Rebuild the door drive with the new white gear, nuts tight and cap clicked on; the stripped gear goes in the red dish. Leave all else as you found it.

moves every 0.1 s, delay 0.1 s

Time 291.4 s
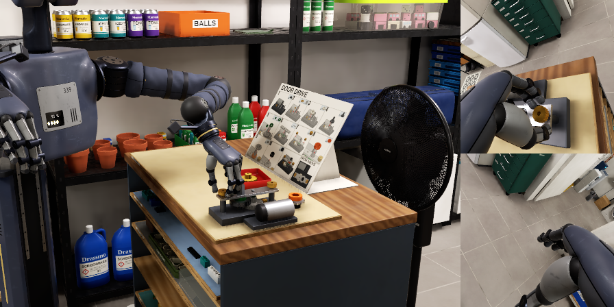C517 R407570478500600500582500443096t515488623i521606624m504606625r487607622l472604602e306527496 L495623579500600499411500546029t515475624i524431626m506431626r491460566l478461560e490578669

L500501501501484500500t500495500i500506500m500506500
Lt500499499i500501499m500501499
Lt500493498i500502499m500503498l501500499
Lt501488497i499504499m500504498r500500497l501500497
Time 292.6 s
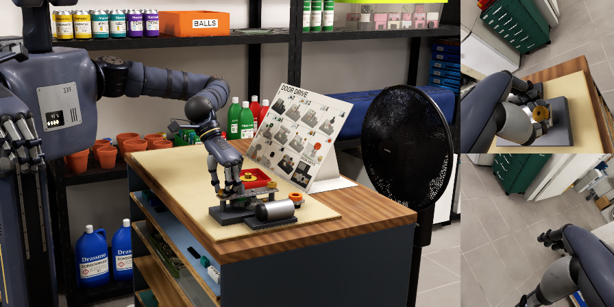C517 R407570478500600500582500443096t515488623i521606624m504606625r487607622l472604602e306527496 L495623579500600501442500582018t516470624i523436625m506436625r490459559l479460553e487572681

L500500500499542501500t500488497r500499498l500499499
L500500500499539501500
L500500500499538500500
L500500500500539500500r499499499l500499499e505500487
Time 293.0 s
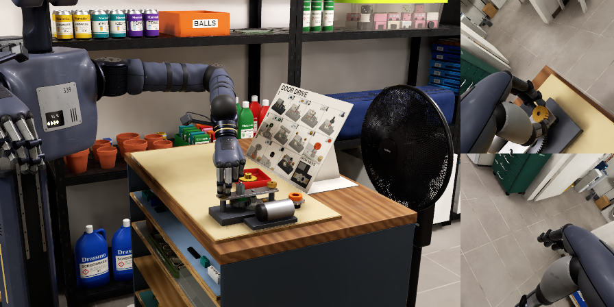C517 R407570478500600500582500443096t515488623i521606624m504606625r487607622l472604602e306527496 L495623579500600500501500600018t515470624i523437625m506437625r490458557l479459552e488568681

L499500500500541500500
L499500499500547500500e509504470
L499500499500552500500
L499500500500554500500
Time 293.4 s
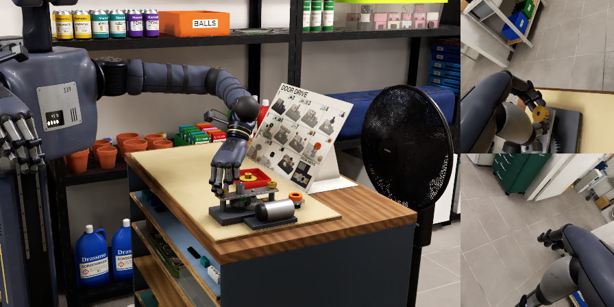C517 R407570478500600500582500443096t515488623i521606624m504606625r487607622l472604602e306527496 L495623579500600500561500579018t515470624i523437625m506437625r490458556l478458551e491569669

L499500500500554500500
L499500500501552499500e504498452
L499500500501547499500
L499500500501536499500
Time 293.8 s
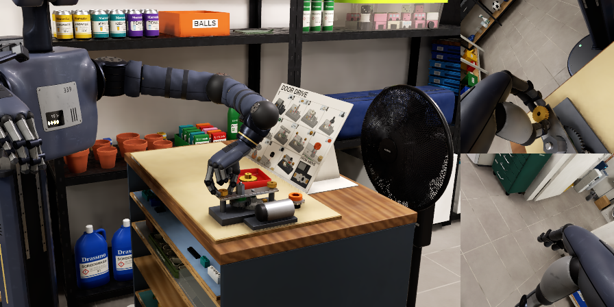C517 R407570478500600500582500443096t515488623i521606624m504606625r487607622l472604602e306527496 L495623579500600499599500514018t515470624i523437625m506437625r490458556l478458551e493570650

L499500500501525500500t500491498i500504499m500503499
L499500500501514499500t500497500i500501500m500501500
Lt500501500i500499500m500499500
Lt499502500i500497500m500497500
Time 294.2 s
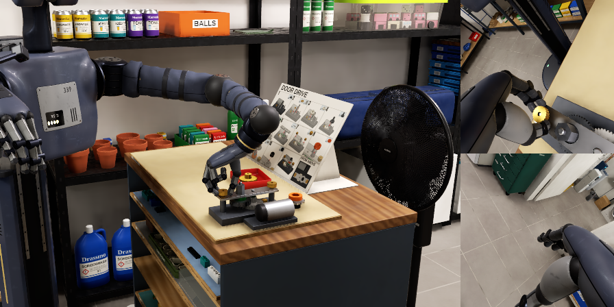C517 R407570478500600500582500443096t515488623i521606624m504606625r487607622l472604602e306527496 L495623579500600499598500482020t516472625i524436625m506437625r490458556l478458551e493570643

L499500501500497500500t499503499i500496500m500496500
L500500500500489500500t499504499i500495500m500495500
L500500500500480500500m500496500r500502503l500500503e501499517
L500500501500467500500m500497500r500502506l500501503
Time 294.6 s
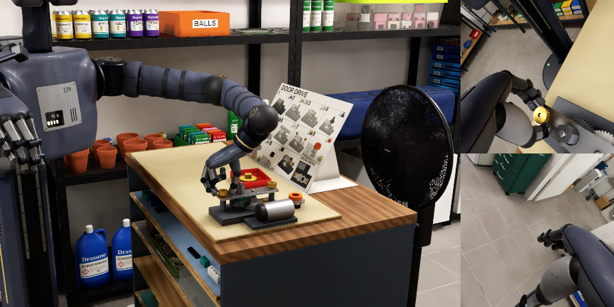C517 R407570478500600500582500443096t515488623i521606624m504606625r487607622l472604602e306527496 L495623579500600500600500493029t515476624i524432625m506432625r490458556l478458551e493570647

L500500501500456500500i500499500l501502506
L501500501500450500500e497499547
L501500501499447500500r500500502l500500503
L500499501499446500500r500500502l500500502
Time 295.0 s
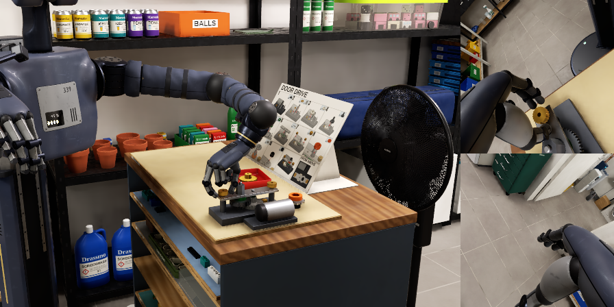C517 R407570478500600500582500443096t515488623i521606624m504606625r487607622l472604602e306527496 L495623579501600501583499555032t515477624i524430625m506430625r490460562l479460557e492570665

L499499501499448500500e490490544
L499499500499453500500r500500502
L500499500498459500500r500500502
L500500500499462500500l501501501
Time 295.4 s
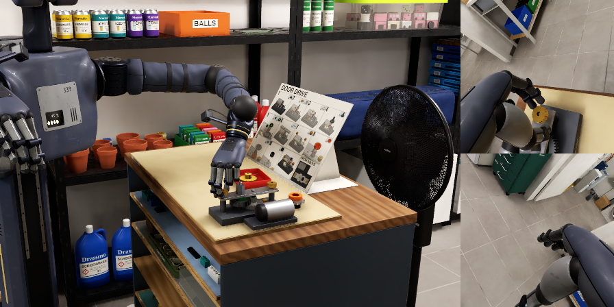C517 R406570478500600500582500443096t515488623i521606624m504606625r487607622l472604602e306527496 L495623579500600501525499597032t515477624i524430625m506430625r490460565l478460559e488566680

L499500500500462500500
L499500499500463500500e498508504
L499500499499461500500e498524500
L500500500499456500500e499533492
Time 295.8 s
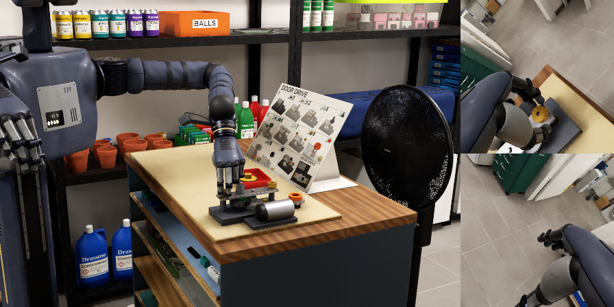C517 R406570478500600500582500443096t515488623i521606624m504606625r487607622l472604602e306527496 L495623579500600501470499595032t515477624i524430625m506430625r490460566l479461560e487569682

L501499500499452500500
L501500500500451500500
L501499499500454500500t500495500i500505500m500505500
L500500499501464500500
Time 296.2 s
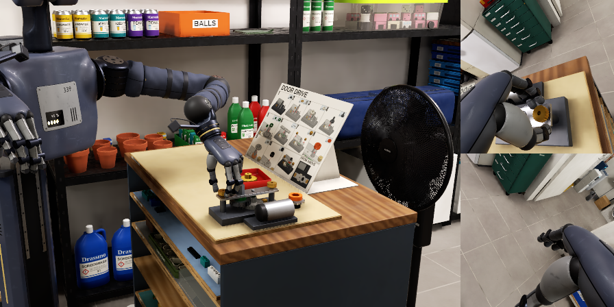C517 R407570478500600500582500443096t515488623i521606624m504606625r487607622l472604602e306527496 L495623579500600499416500554031t515477624i524430625m506430625r490460566l479461560e489578671

L500500500501476500500i500501500m500502500r500500499l500500499
L500500501501489500500i500503500m500504500r501500500l500499500
Lt500497500i500504500m500505500
Lr500500501
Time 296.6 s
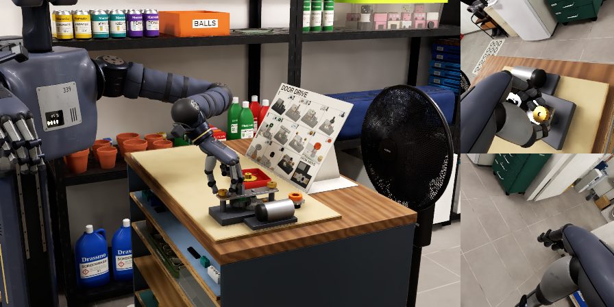C517 R407570478500600500582500443096t515488623i521606624m504606625r487607622l472604602e306527496 L495623579500600499404500527022t515472624i524435625m506435625r490460566l479461559e490580665

L499501500501500500500t499500500i499500500m500501500
Lt500495499i499502499m500502498r500500499l500500499
Lt501490497i499505498m500505497r500500497l500500497
L500500500500503500500t501489497i500506498m500506497
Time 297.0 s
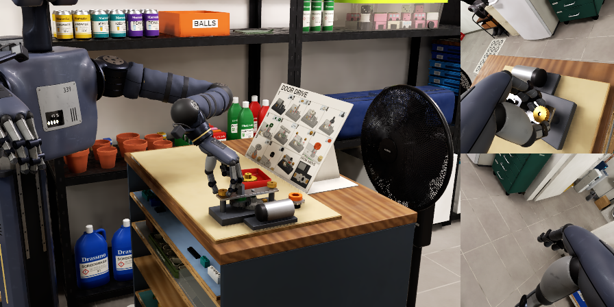C517 R407570478500600500582500443096t515488623i521606624m504606625r487607622l472604602e306527496 L495623579500600500404500527020t515471624i523436625m506436625r490460565l479460559e490580665

L500500500500510500500m500506498r500500497l501500497
L500500500500519500500r500500497
L500500500500532500500t501490497r500500497l501499498
L499500500500541500500r500500497l500500498e493489534
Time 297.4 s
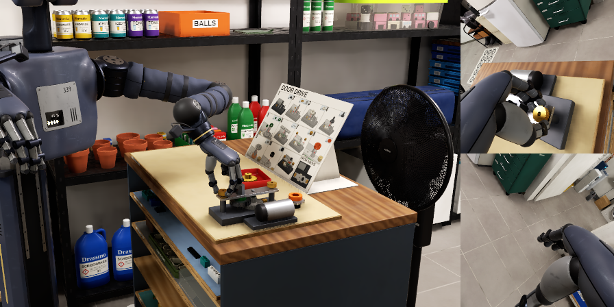C517 R407570478500600500582500443096t515488623i521606624m504606625r487607622l472604602e306527496 L495623579500600500411500546019t515470624i524437625m506437625r490460561l479460556e489578672

L499500500500546500500
L499500500500546500500m500506498r500499497l500500498e494486525
L499500500499544500500
L500500500499541500500
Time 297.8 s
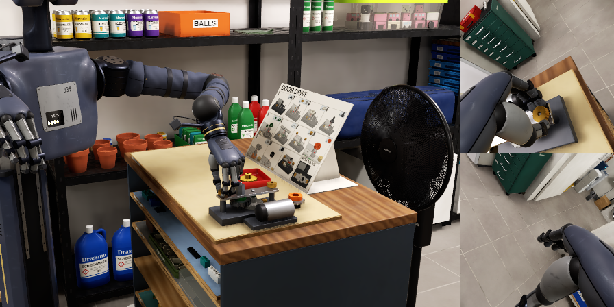C517 R407570478500600500582500443096t515488623i521606624m504606625r487607622l472604602e306527496 L495623579500600501459500591018t515470623i524437625m506437625r490460558l479460553e487573682

L500500500500540500500r499499499l500499498
L499500500500540500500
L499500500500541500500
L499500500500543500500t500489497r500499499l500499500e507504478
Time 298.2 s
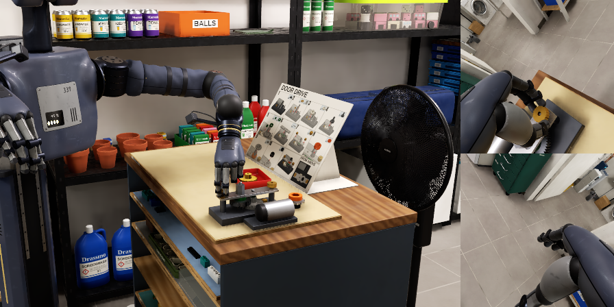C517 R407570478500600500582500443096t515488623i521606624m504606625r487607622l472604602e306527496 L495623579501600500518500598018t516471624i524437625m506437625r490459557l478459551e488573679

L499500500500542500500
L499500500500534500500
L499500500500523500500
L499500500500511500500
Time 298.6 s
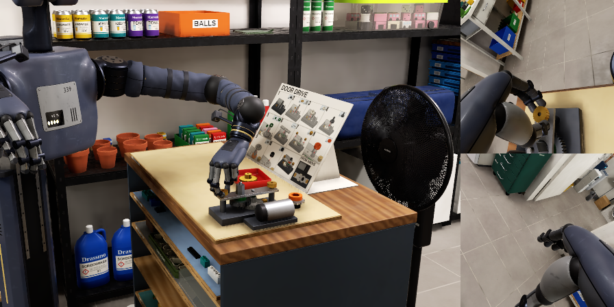C517 R407570478500600500582500443096t515488623i521606624m504606625r487607622l472604602e306527496 L495623579500600499566500575018t516471624i524437625m506437625r490458556l478458551e490575669

hold
L499500500501501500500
hold
hold
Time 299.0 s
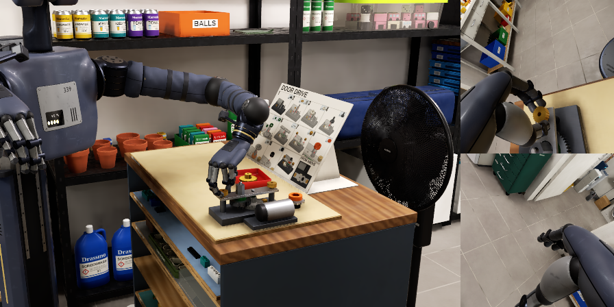C517 R407570478500600500582500443096t515488623i521606624m504606625r487607622l472604602e306527496 L495623579500600500571500570018t516471624i524437625m506438625r490458556l478458551e491575668

L499500501500510500500t500486496i499506499r500499500
L499500501500521500500t501482495i499508498m500507497
L499500500500525500500m500508497e504498477
L499500500500525499500t502481495m500509497
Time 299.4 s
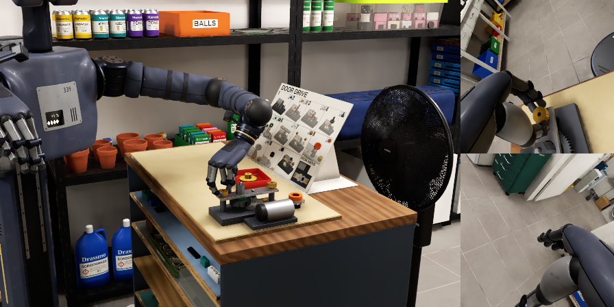C517 R407570478500600500582500443096t515488623i521606624m504606625r487607622l472604602e306527496 L495623579500600499583501555018t515471624i524438625m506438625r490457556l478458551e492575662

L499500500500526499500t501481494m500508497
L499500501501526499500
L499501501501526500500
L499501501501526500500
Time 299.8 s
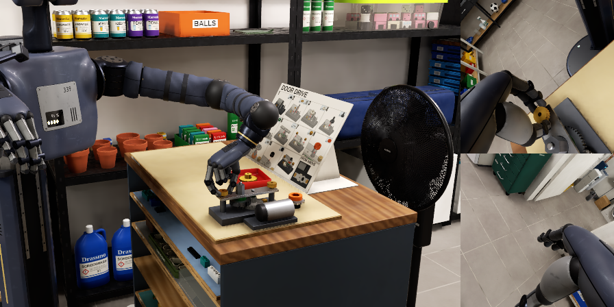C517 R407570478500600500582500443096t515488623i521606624m504606625r487607622l472604602e306526496 L495623579500600499598500520018t517471624i524438625m506438625r490457556l478458551e492575652

L499500501501526499500
L499500500501524499500t497481494e500494478
L500500500500515499500
hold
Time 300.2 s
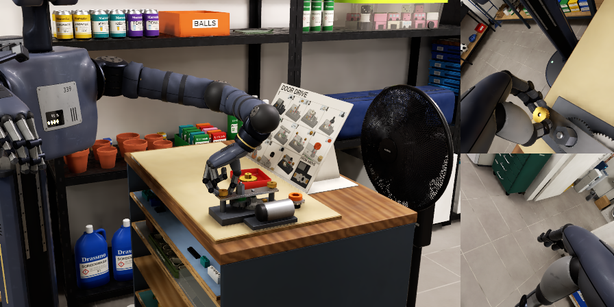C517 R407570478500600500582500443096t515488623i521606624m504606625r487607622l472604602e306527496 L495623579499600499599500485017t519471624i524438625m506439625r490457556l478458551e492574644

Lt495481494
hold
L499500501501502500500
L499500500501507500500
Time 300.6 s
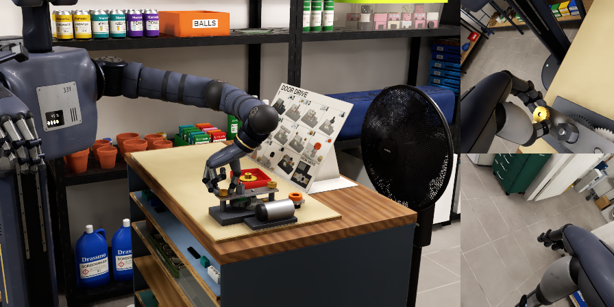C517 R407570478500600500582500443096t515488623i521606624m504606625r487607622l472604602e306527496 L495623579500600499599500483017t517471624i524438625m506439625r490457556l478458551e492574643

L499500500500512500500e500494491
L499500501500515500500e500489491
L500500501500515499500e500488491
L500500501500509499500t496481493m500506498r500500499
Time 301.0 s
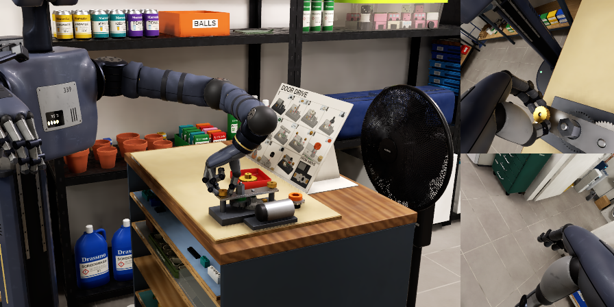C517 R407570478500600500582500443096t515488623i521606624m504606625r487607622l472604602e306526496 L495623579500600499594500466017t517471624i524438625m506439624r490457556l478458551e492570639

hold
hold
L500500501500507500500e500492496
L499500501501513500500e500486489
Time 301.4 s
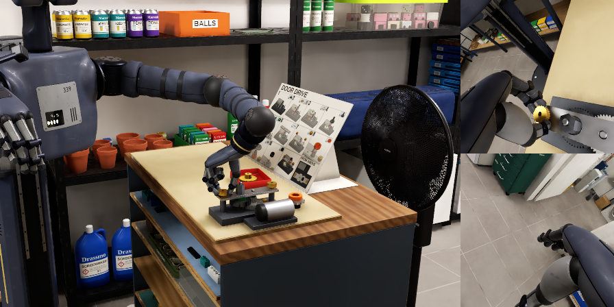C517 R407570478500600500582500443096t515488623i521606624m504606625r487607622l472604602e306527496 L495623579500600499592500461017t517470624i524438625m506439625r490457556l478458551e492568638

L499500501501516500500e499486488
L500500501500515500500e499487490
L500500501500509500500
Lt495481494i498509497m501505498
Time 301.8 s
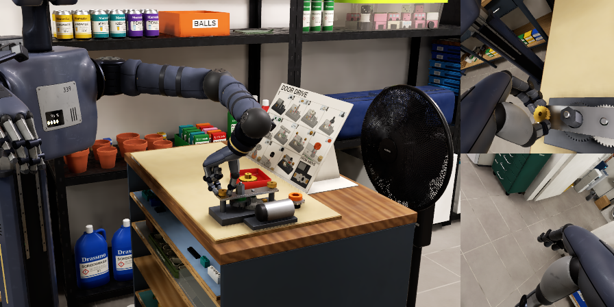C517 R407570478500600500582500443096t515488623i521606624m504606625r487607622l472604602e306527496 L495623579500600500582500443017t517471624i524437625m506440625r490457556l478458551e492563634

hold
hold
L500500501500502499500t495486495i499507498m500504498
Lt498495499i500502500m500501500e500494499
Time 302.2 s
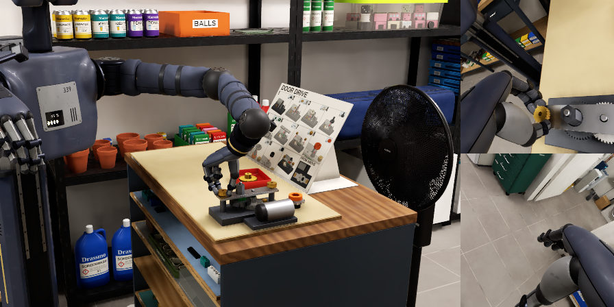C517 R407570478500600500582500443096t515488623i521606624m504606625r487607622l472604602e306527496 L495623579500600500581500442018t517471624i524437625m506439625r490457556l478458551e492563634

L500500501500501500500t500501500i500499500m500499500
L500500501500498500500t500502500i500498500m500498500e501494501
L500500501500491500500t499503500i500497500m500497500e502496505
L500500501500483500500t499503500i500495500m500496500
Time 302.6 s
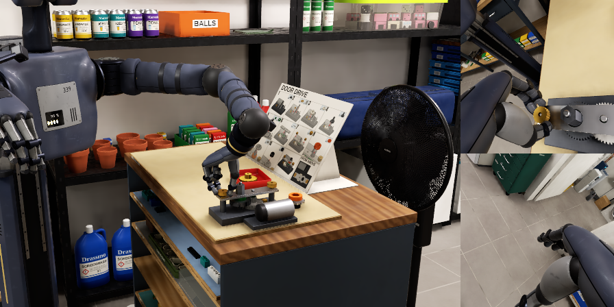C517 R407570478500600500582500443096t515488623i521606624m504606625r487607622l472604602e306527496 L495623579500600500584500446023t517474624i524435625m506437625r490457556l478458551e492561635

L500500500499471500500t499504500m500493500r500502504l501502503
L500500500499461500500t498502500i500497500r500501504l500501503e504502530
L500500501499455501500r500502507l500502505
L500499500499452501500i500499500l500501503
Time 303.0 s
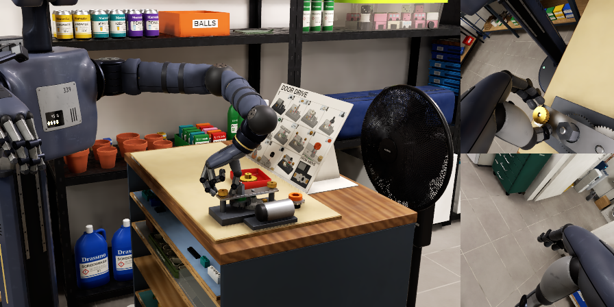C517 R407570478500600500582500443096t515488623i521606624m504606625r487607622l472604602e306527496 L495623579500600500600500496032t516477624i524431625m506430625r490459561l478460555e493562646

L500499500500453500500r500500503l500500503
L500499500500456500500t500495500i500504500m500504500r500500503l501500503
L500499500499465500500t500492500i500507500m500507500
L500500500499476500500t500495499i500502499m500502499r500500501
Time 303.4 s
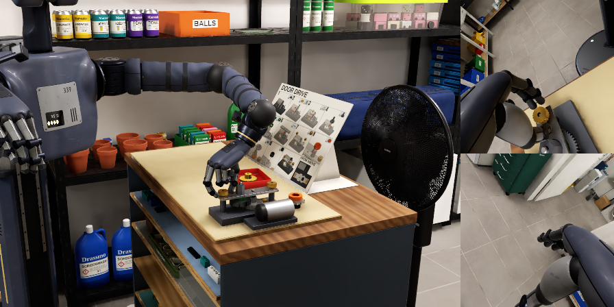C517 R407570478500600500582500443096t515488623i521606624m504606625r487607622l472604602e306527496 L495623579500600501583499556024t515473624i524434625m506433625r490460565l479460559e493563662

L500500500499488500500t500501500i500502500m500502500r500500501
Li500504500m500504500e499498505
Li500503501m500503501
Li500504500m500504500
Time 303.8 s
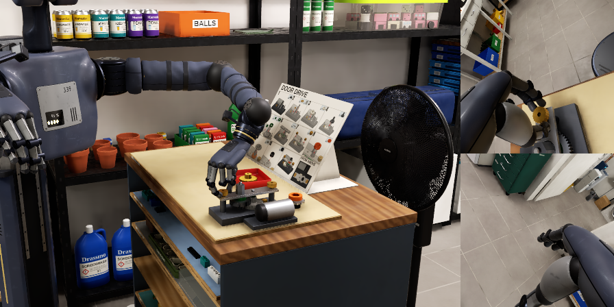C517 R407570478500600500582500443096t515488623i521606624m504606625r487607622l472604602e306526496 L495623579500600500577500564022t515474624i524437625m506437625r490460566l479461559e492562666

L500500500500501500500t500492499i499502499m500502499r500500499
L500500501500509500500t501485496i499505498m500505497r500500497l500500497
L500500501500519500500t502480494i499508497m500507496
L500500500500523500500t501483494m500508496r500500497e503501478
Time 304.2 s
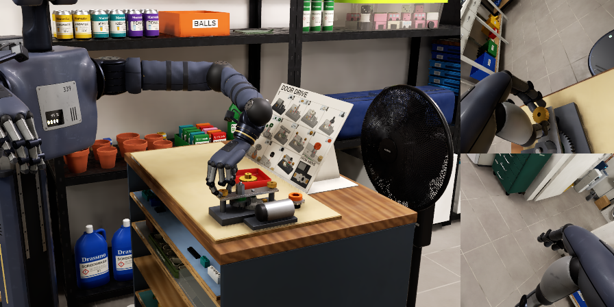C517 R407570478500600500582500443096t515488623i521606624m504606625r487607622l472604602e306526496 L495623579500600499585500553018t516470624i524438625m506437625r490460564l479460557e493563662

L499500500500523500500t500482495i498510497m500509497r500500497l501499498
L499499500500523500500t498483495r500500497l501499498
L499500501501524500500r500500497l500499498
L500500500500524500500t495482494r500500497l500500498e501498475
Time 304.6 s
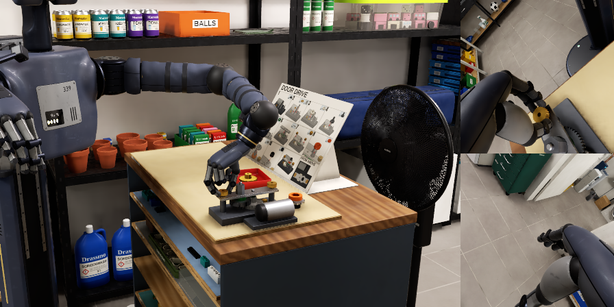C517 R407570478500600500582500443096t515488623i521606624m504606625r487607622l472604602e306526496 L495623579500600500598500521017t519470624i523439625m506438625r490460560l479459554e493564653

L500500499500524500500
L500500499500523499500t494483494r500499498l500499498
L500500499500522499500t492483494
L500500499501514500500
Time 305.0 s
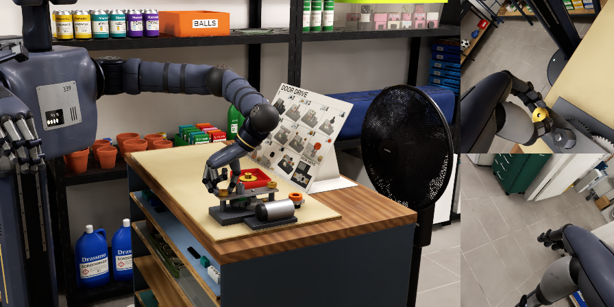C517 R407570478500600500582500443096t515488623i521606624m504606625r487607622l472604602e306526496 L495623580500600499599500487015t522469624i523440625m506438625r491459558l478459552e493563645

L500500497500505500500t489484495i500507498r499499499l500500499
hold
Lt488485495i500505498m500510496
L499499497500501500500r500499499
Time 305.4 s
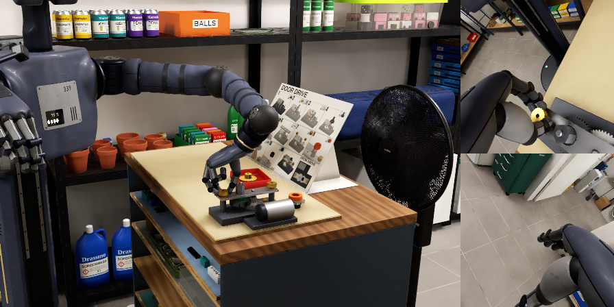C517 R407570478500600500582500443096t515488623i521606624m504606625r487607622l472604602e306526496 L495623580500600500599500483014t521469624i524442624m506437625r490458557l478459551e493564643

L499500497500506500500
L499500496500512499500t488484494i499503499r500499499
L499500496500515499500
L499500497500514500500e498496489
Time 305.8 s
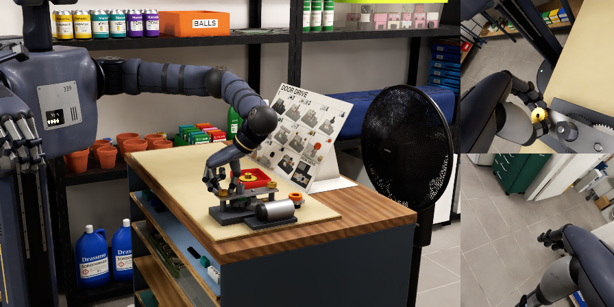C517 R407570478500600500582500443096t515488623i521606624m504606625r487607622l472604602e306526496 L495623580500600500595500469016t517470624i524440625m506437625r490457556l478459551e493564640

L499500498499509500500
hold
hold
hold
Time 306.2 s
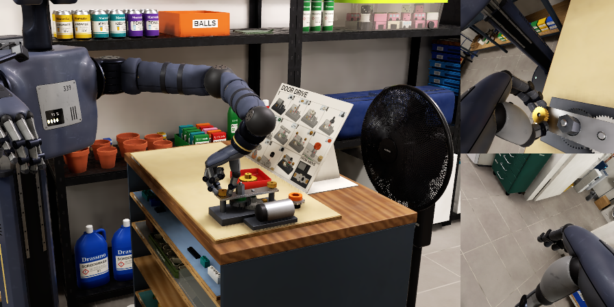C517 R407570478500600500582500443096t515488623i521606624m504606625r487607622l472604602e306526496 L495623579500600499592500462018t511471624i524439625m506438625r490457556l478459551e493563638

Lt499487496i499505498m500507497
Lt500496499i500502500m500502499
L499500499t500501500i500499500m500499500
Lt500502500i500498500m500498500
Lt499503500i500497500m500497500
Lt500503500i500496500m500496500
Lt502507500i499491500m500492500r500500503l500500503
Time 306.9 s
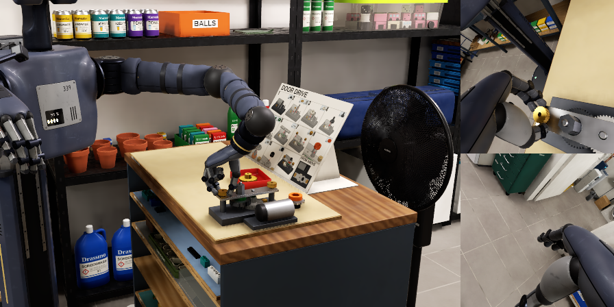C517 R406570478500600500582500443096t515488623i521606624m504606625r487607622l472604602e306526496 L495623579500600499592500461024t511474624i525436625m506435625r490457556l478459551e492563638

Lt503505500m500493500r500501504l500501503
Lr500502507l501502506
Lt502501500i500498500r500501504l500501503
L500498500r500499503l500500503
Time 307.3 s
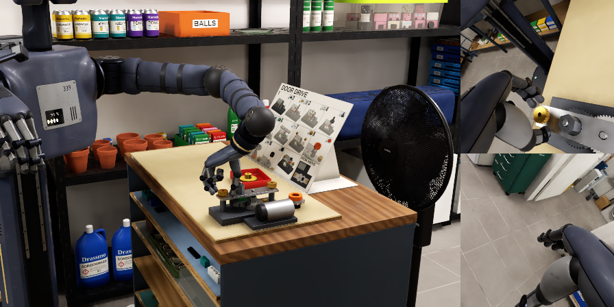C517 R407570478500600500582500443096t515488623i521606624m504606625r487607622l472604602e306526496 L495623579500600499592500461037t514479624i524428625m506427625r490459562l478460556e492563638

L500490500r500500502l500500502
L500480501r500500502
L503474502500495500500
L509473504501488500500t500505500i500495500m500495500r500501501l501500501
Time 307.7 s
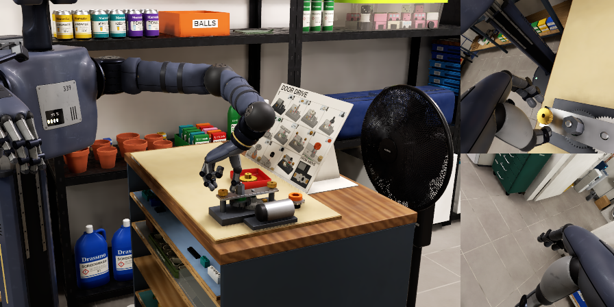C517 R407570478500600500582500443096t515488623i521606624m504606625r487607622l472604602e306526496 L495618579500600499593500462038t515480624i524427625m506427625r490459564l478460558e493560640

L521484509500472500500t500506500i500494500m500494500r500501501e502493521
L531496514500458500500m500495500r500501501e502499534
L536503517500451500500l500501501e501503540
L537504517499450500500e499501542
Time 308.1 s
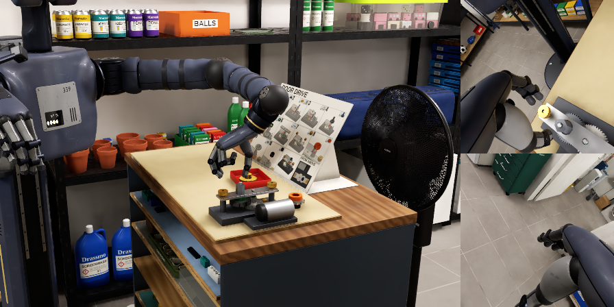C517 R406570478500600500582500443096t515488623i521606624m504606625r487607622l472604602e306527496 L505612583500600500600500509049t515485624i524421625m506421625r490460566l479460559e494559652

L536504517499450500500
L536503516499450500500
L536505516500450500500e493500539
L536507516500450500500e492498536
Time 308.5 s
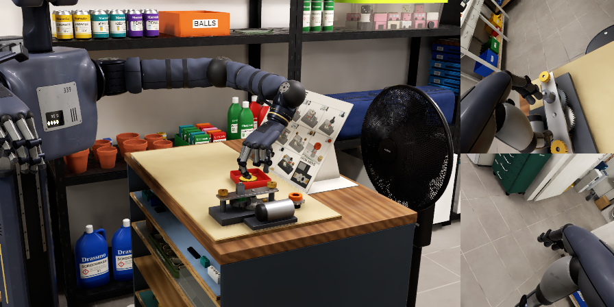C517 R406570478500600500582500443096t515488623i521606624m504606625r487607622l472604602e306527496 L521614590500600500567500574050t515486624i524421625m506421625r490460566l479461560e492559669

L536507516499450499500e490499536
L536507516499451499500e490496530
L534511515500453499500
L530517513500457499500
